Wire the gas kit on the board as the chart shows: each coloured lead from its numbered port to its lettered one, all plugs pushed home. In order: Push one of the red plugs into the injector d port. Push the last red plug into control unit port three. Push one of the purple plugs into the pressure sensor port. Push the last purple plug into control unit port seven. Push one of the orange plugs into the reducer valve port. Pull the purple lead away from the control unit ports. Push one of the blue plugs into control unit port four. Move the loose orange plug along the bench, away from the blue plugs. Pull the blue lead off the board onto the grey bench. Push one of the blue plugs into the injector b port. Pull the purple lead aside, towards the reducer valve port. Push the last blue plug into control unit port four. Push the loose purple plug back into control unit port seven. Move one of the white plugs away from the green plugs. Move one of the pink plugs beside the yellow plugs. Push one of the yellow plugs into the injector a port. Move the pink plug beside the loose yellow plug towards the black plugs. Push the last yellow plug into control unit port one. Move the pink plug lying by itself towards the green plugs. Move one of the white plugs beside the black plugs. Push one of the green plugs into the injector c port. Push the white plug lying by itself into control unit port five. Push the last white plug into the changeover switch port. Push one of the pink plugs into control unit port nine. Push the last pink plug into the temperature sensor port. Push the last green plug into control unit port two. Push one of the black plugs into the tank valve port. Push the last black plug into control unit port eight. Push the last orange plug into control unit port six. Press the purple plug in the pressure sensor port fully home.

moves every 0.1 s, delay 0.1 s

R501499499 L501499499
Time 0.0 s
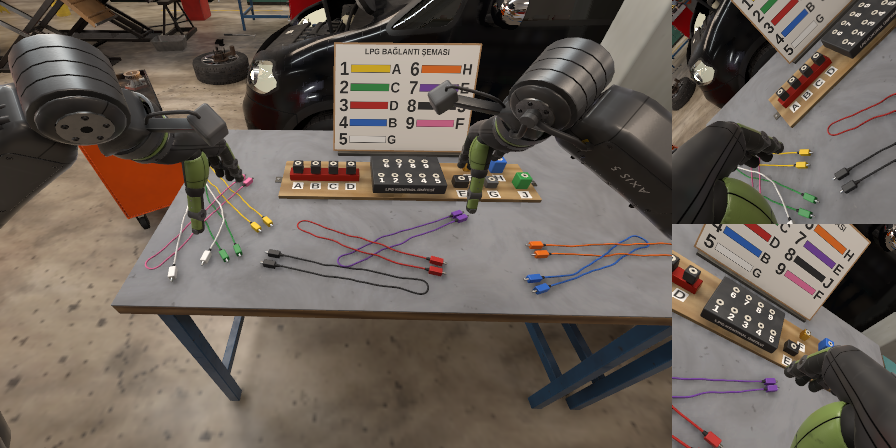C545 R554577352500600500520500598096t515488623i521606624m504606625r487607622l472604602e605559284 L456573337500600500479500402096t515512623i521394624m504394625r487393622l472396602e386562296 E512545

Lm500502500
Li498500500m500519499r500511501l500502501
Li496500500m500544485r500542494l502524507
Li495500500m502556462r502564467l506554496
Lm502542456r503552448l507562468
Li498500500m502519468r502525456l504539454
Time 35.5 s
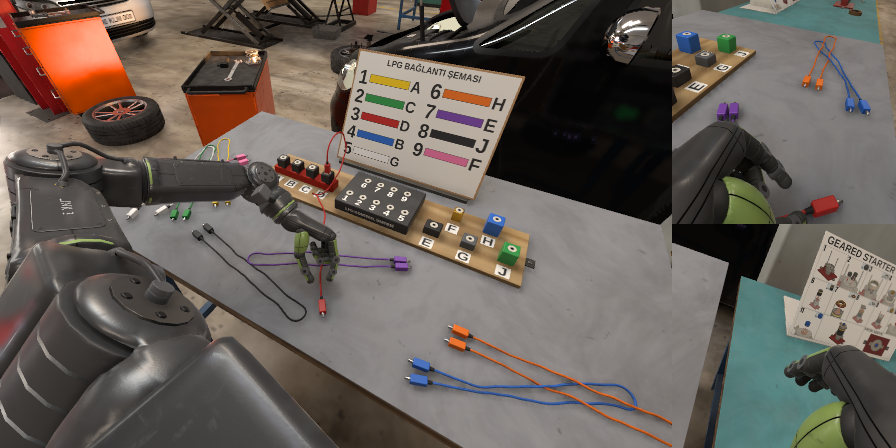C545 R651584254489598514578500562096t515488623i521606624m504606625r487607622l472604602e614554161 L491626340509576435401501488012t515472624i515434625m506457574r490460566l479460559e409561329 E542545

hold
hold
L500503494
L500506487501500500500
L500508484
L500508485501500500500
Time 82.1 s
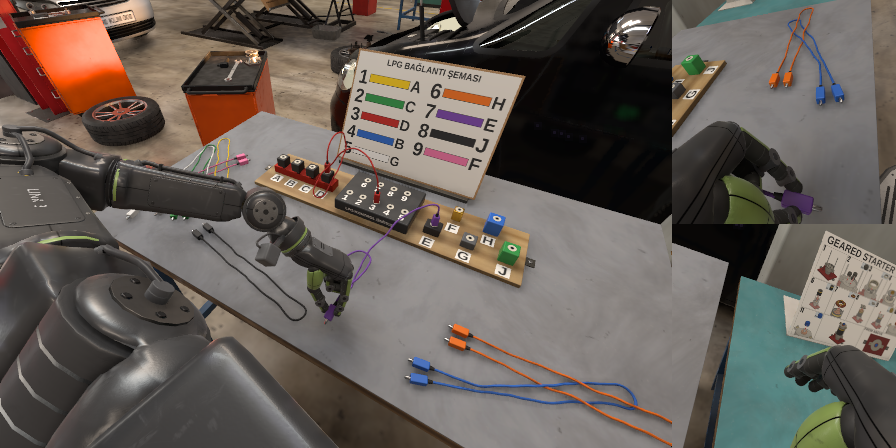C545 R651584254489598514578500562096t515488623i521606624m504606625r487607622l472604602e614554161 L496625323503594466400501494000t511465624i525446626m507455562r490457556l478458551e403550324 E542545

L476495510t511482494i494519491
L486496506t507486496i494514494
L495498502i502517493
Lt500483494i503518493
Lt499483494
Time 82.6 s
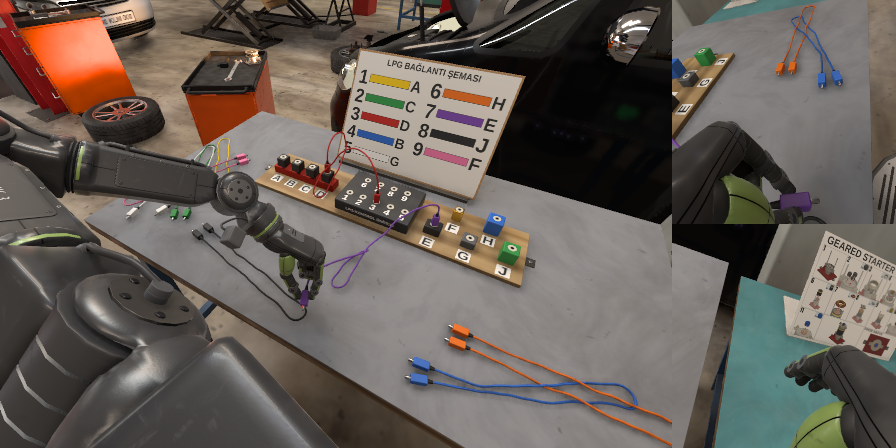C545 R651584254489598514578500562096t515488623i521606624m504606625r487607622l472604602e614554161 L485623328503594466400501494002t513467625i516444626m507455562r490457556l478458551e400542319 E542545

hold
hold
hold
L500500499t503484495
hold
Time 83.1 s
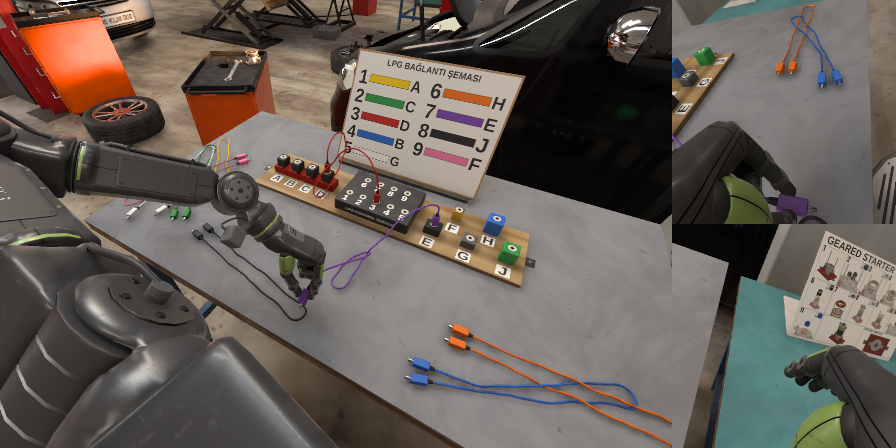C545 R651584254489598514578500562096t515488623i521606624m504606625r487607622l472604602e614554161 L485623328502594466400500494001t507466624i516444626m507455562r490457556l478458551e400542319 E542545

hold
hold
hold
L500493500
L500486500
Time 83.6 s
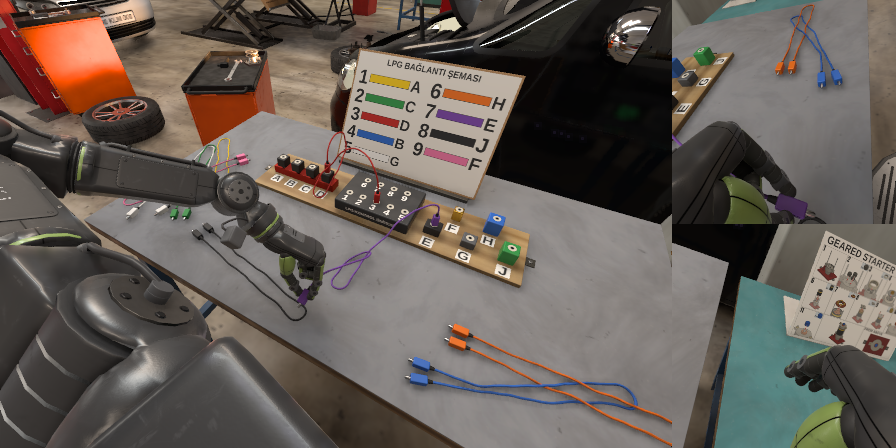C545 R651584254489598514578500562096t515488623i521606624m504606625r487607622l472604602e614554161 L486623328502594466400500494001t505466623i516445626m507455562r490457556l478458551e400542319 E542545

L502482504503501500500
L506481510507502500500
L512480520511502501500
L518481530514503500500
L521482537515503500500
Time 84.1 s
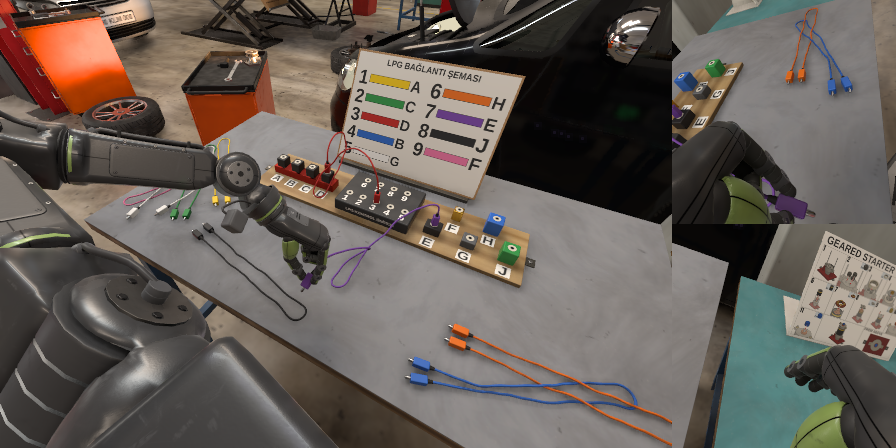C545 R651584254489598514578500562096t515488623i521606624m504606625r487607622l472604602e614554161 L488614333501597475400500496001t505466623i516445626m507455562r490457556l478458551e399541319 E542545

L521483538515503500500
L521483538516503499500
L522484538516503499500t506485496
L522485538516504499500t506482495i504520492
L521487539516504498500t506485496i503517493e520519517
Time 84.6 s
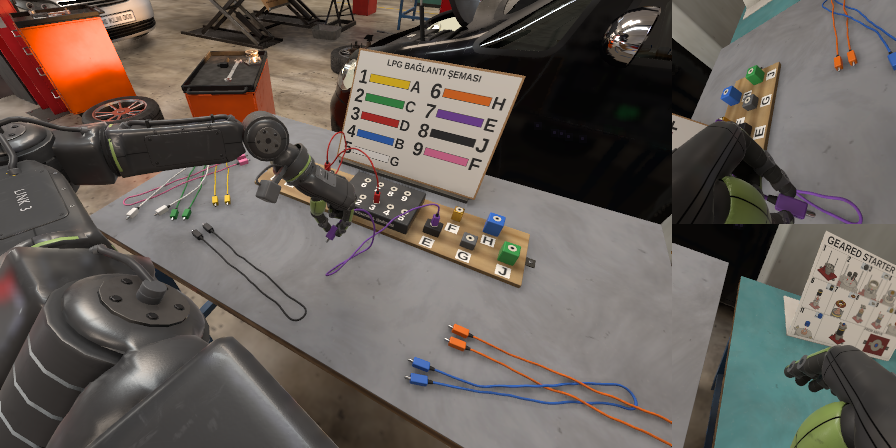C545 R651584254489598514578500562096t515488623i521606624m504606625r487607622l472604602e614554161 L500605354501600504400501503001t505466623i516445626m507455562r490457556l478458551e406553327 E542545

L521488538516503498500t506481495i503519492
L521489538516503498500t507477493i504521490
L521491538516504497500t508474491i503523489
L521492538516504497500t514474490i499523488
L520493538516503497500t518474490i503525486
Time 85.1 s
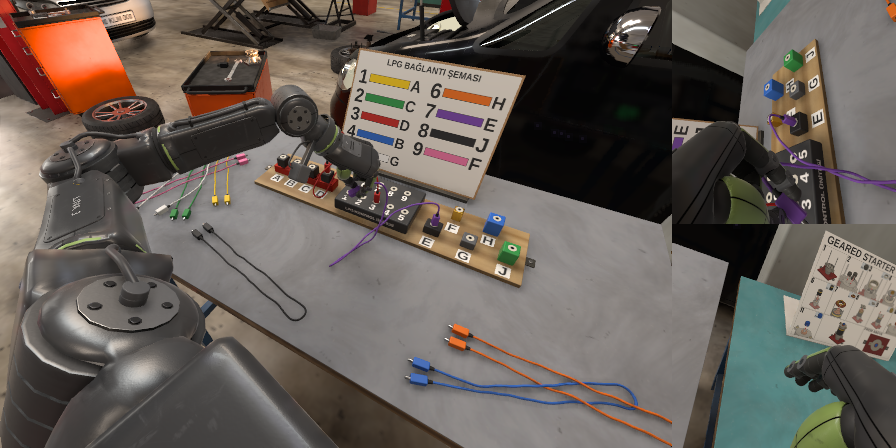C545 R651584254489598514578500562096t515488623i521606624m504606625r487607622l472604602e614554161 L512599377506595532401503510000t499461621i519450624m507455562r490457556l478458551e418563336 E542545

L520494538516503497500t520473490i504524486
L520495538516504496500
L520498537516504496500t513488495i501504498m500500501
L518504534516504496500i500501500
L515512530515504496500t509491496
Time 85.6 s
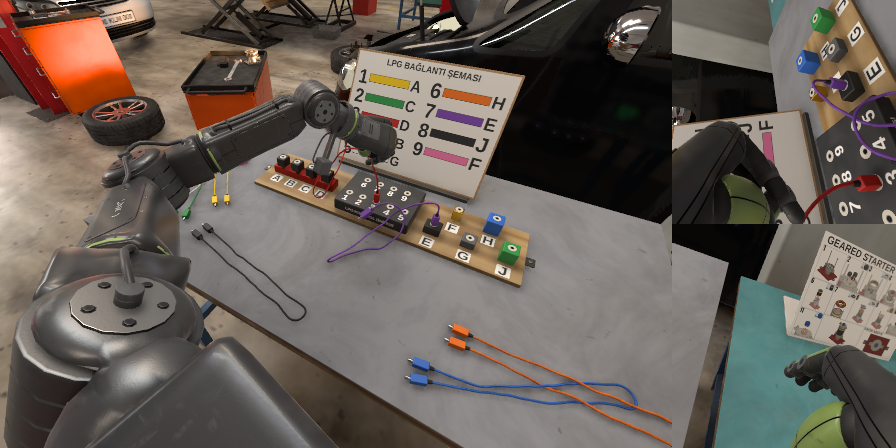C545 R651584253489598514578500562096t515488623i521606624m504606625r487607622l472604602e614554161 L524597399514581557402505518000t508444616i521471614m507454562r490457556l478458551e430570341 E542545

L509522521515504496500i501503498
L504529513514503496500e500513496
L502531507509502497500e500513495
L501529505504501498500t505518509i496479511m500503512r500503510l501503509e504512497
L501523504i496481510
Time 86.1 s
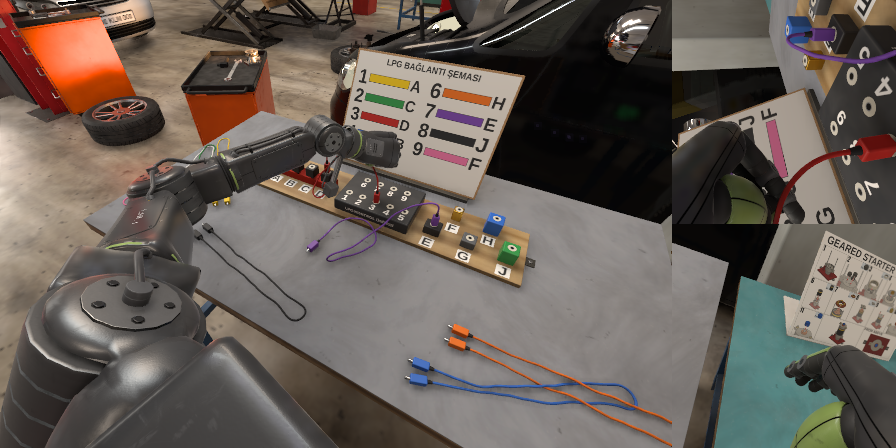C545 R651584253489598514578500562096t515488623i521606624m504606625r487607622l472604602e614554160 L529608411523564573403506525000t510443616i521471614m507454563r490457556l478458551e434577340 E542545

L500516502t505516507i497484508
L500507500t506508504r500500503
L499502499t506507504
Lt506505504
Lt507502503
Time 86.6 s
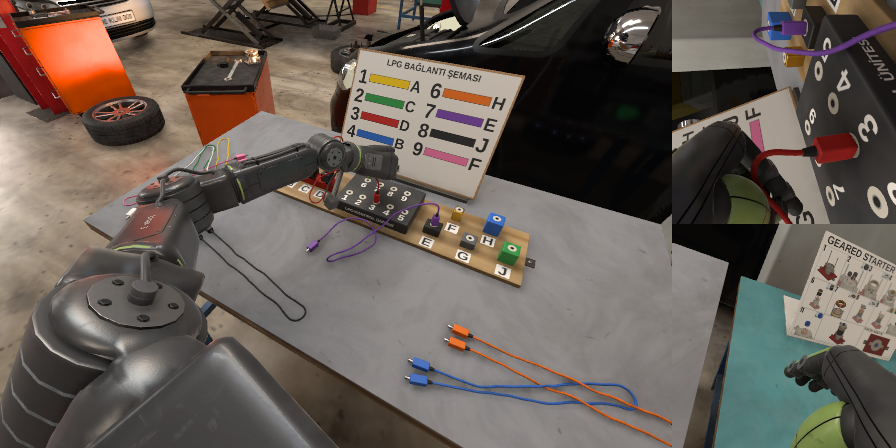C545 R651584253489598514578500562096t515488623i521606624m504606625r487607622l472604602e614554160 L530616412524564573404507526000t508451621i519462620m507457574r490460566l479461559e436580340 E542545

hold
Lt508499500i499495502m500500499
Lt509488495i501506497m500500497r500500497l500499498
Lt510478488i503516490l501500497
Lt511477487i504517489m500500497r500500497l501500497
Lt510480489i503515490m500500497r500500497l501500497
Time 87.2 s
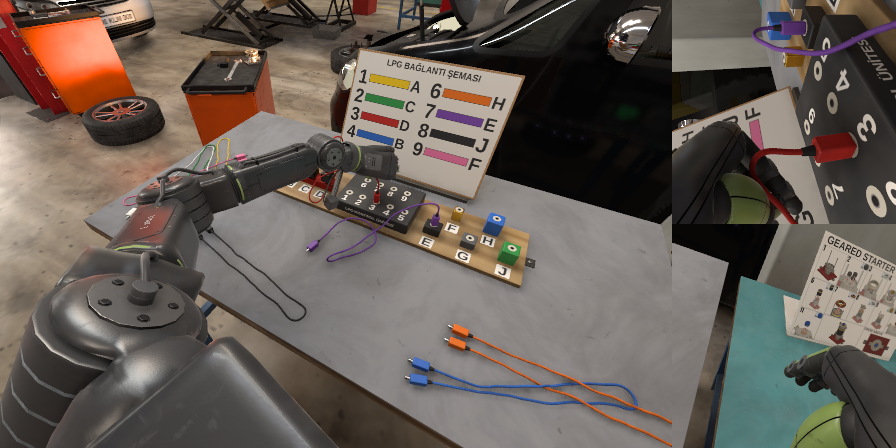C545 R651584253489598514578500562096t515488623i521606624m504606625r487607622l472604602e614554160 L530616412524564573404507526000t508448621i519463620m507455573r490460564l479461558e436580340 E542545

L499498498t510483491i503512492
L498494494t508494497i500501499m500501499r500500499l500499500
L496489488t507514503i497482505m500501500r500500502l500500503
L493482479t506525506i496471507m500501501r500500504
L492477472499500500500t506527506i496471507r500499503l500500503
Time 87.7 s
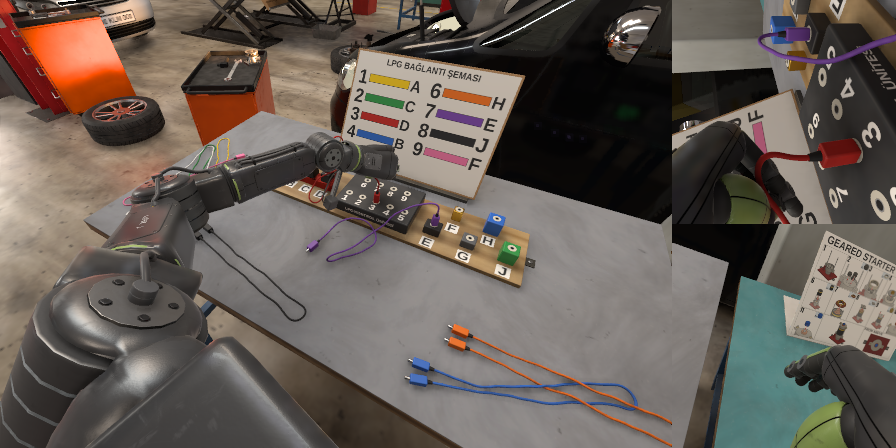C545 R651584253489598514578500562096t515488623i521606624m504606625r487607622l472604602e614554160 L529614410524564573404506526000t509447619i519463619m506455572r490460562l479461556e433579339 E542545

L492479467497501501500t508528506m500501502r500500502l500500502
L495484463493502502500t506513502i498489502r500500502
L498488460489504504500t501502500
L499489457486505506500t499497500m500501501
L499490456485505506500t499496500
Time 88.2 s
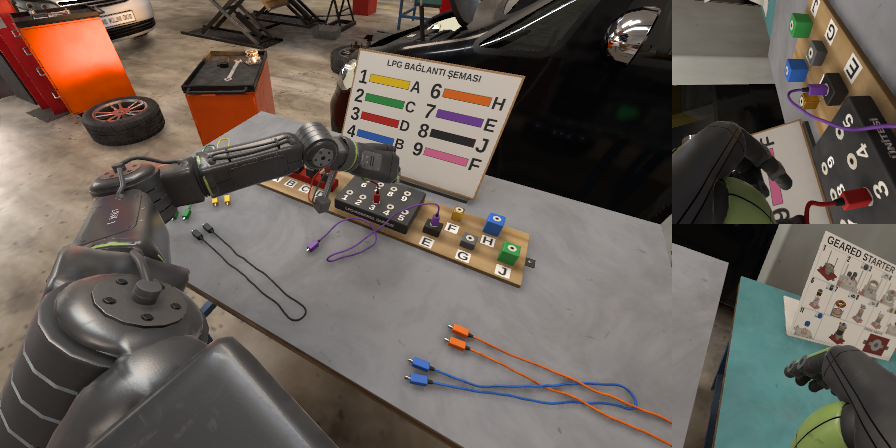C545 R651584253489598514578500562096t515488623i521606624m504606625r487607622l472604602e614554161 L526605391524571566404506528015t516475625i515435625m506456574r490460566l479461560e424572337 E542545

L499491456485505506500t500498500
L499491456486505507500
L500491456486505507500
L500491456485505507500
L500492456485505507500
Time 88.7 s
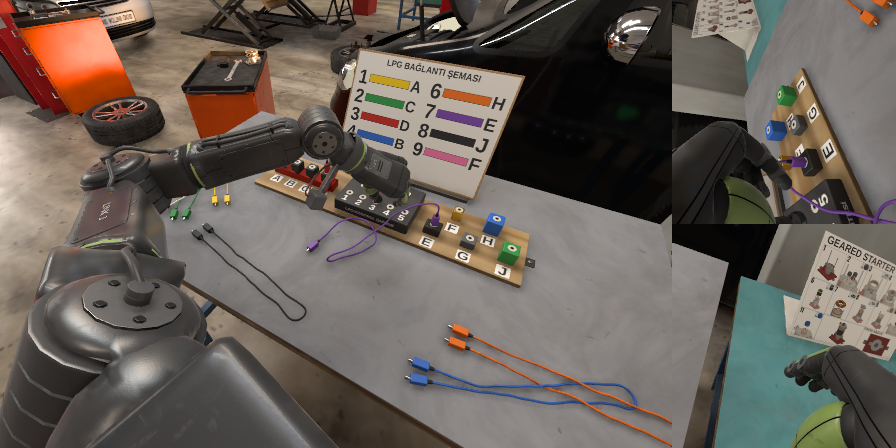C545 R651584254489598514578500562096t515488623i521606624m504606625r487607622l472604602e614554161 L526601366519588543407502536011t515472625i515435625m506457575r490460566l479461560e424569338 E542545

L500492458486506508500
L500492462487506507500
L500494472489504506500
L500497482492503504500
L499498492495501502500
